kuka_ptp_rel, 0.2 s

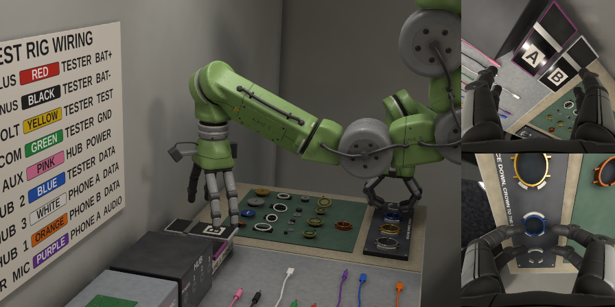R joints -21 -34 25 126 109 160 107, 270 -124 835, 0 0 -100, 92 38 0, 36, tips 18 -26 130, 18 26 131, -18 26 130, -18 -26 131. L joints 24 -24 86 53 116 152 -116, 434 357 932, 1 0 -100, 88 -48 1, 126, tips 18 74 147, 18 -74 147, -18 -74 147, -18 74 147. Torso joints 702. Base. Camera -363 1279 1412, 61 -74 -29, -77 -64 2

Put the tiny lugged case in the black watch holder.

R: PTP_REL {A1 -4.23, A2 0.89, A3 8.11, A4 -7.98, A5 -3.26, A6 3.64, A7 -1.54}
R: GRIP(35.3)
L: PTP_REL {A1 0.00, A2 0.10, A3 -0.10, A4 -0.02, A5 0.02, A6 -0.02, A7 0.02}
